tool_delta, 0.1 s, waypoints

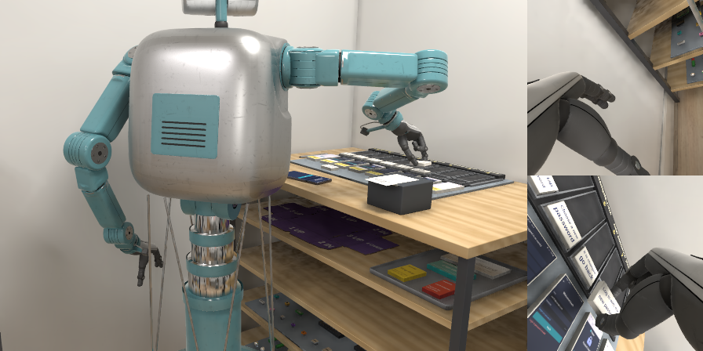R 488 293 1514, 33 87 -37, 83 -8 55, 17, tips 15 25 124, 15 69 125, 6 45 64. L -360 668 1489, 5 99 13, -33 14 -93, 96, tips 15 12 123, 21 -106 124, 4 -106 125. Base. Camera 1200, 0 22 97, 100 -1 0

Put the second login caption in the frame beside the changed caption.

R482536520501502497486t501510498i501491498m500500499 L500501500m500500500 B500500500
